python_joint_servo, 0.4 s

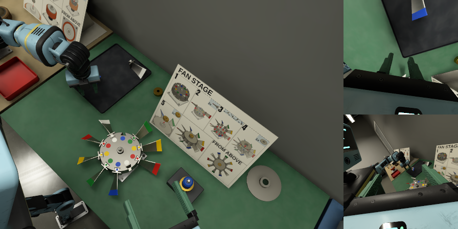R joints 66 46 -4 115 -53 72 -10, 418 -197 1266, 6 100 -7, 95 -8 -31, 110. L joints 102 67 -80 122 -92 93 130, 408 315 968, 0 -1 -100, 97 -25 0, 40. Torso joints 446. Base. Camera 369 -263 1828, 29 35 -89, 86 -50 9
right.servo_j([1.157, 0.794, -0.062, 2.000, -0.932, 1.257, -0.174])
right.gripper.move(0.110)
left.servo_j([1.786, 1.178, -1.396, 2.130, -1.609, 1.615, 2.269])
left.gripper.move(0.040)
torso.move(0.446)
base.move(0.000, 0.000, 0.000)

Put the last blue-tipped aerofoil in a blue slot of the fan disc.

right.servo_j([1.161, 0.795, -0.062, 1.999, -0.931, 1.257, -0.172])
left.servo_j([1.809, 1.309, -1.431, 1.932, -1.609, 1.581, 2.265])
